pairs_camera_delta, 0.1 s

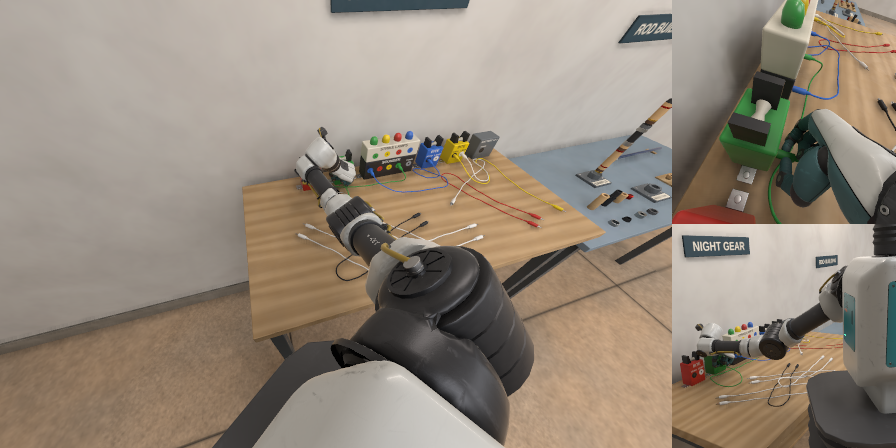R 17 -174 930, -19 34 92, 97 -5 22, 0, tips 14 36 105, 18 56 108, 6 45 63, -10 42 56, -22 42 51. Base. Head -51 49. Camera 627, 1 -65 -76

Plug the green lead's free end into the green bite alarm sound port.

position x=+0 y=-2 z=+1 rotation rx=+0.3 ry=-0.3 rz=+0.0 thumb thumb_x=+4 thumb_y=+12 thumb_z=-6 index index_x=+3 index_y=-13 index_z=-7 middle middle_x=+0 middle_y=+0 middle_z=+0 ring ring_x=+0 ring_y=-1 ring_z=+1 little little_x=+0 little_y=+0 little_z=+0 | base forward=+0 left=+0 turn_left=+0.0
